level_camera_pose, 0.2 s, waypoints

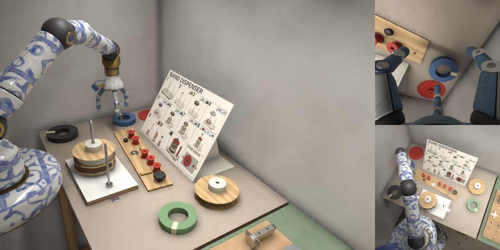R -298 575 1256, 0 100 -3, -38 2 93, 122, tips 0 -69 147, 59 34 147, -59 34 147. Base. Camera 676, 2 46 89, 100 -4 0
R425644564500600497462502593122t500500500i500500500m500500500 B500500500

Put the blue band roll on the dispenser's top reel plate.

R430649575500600499459501591122
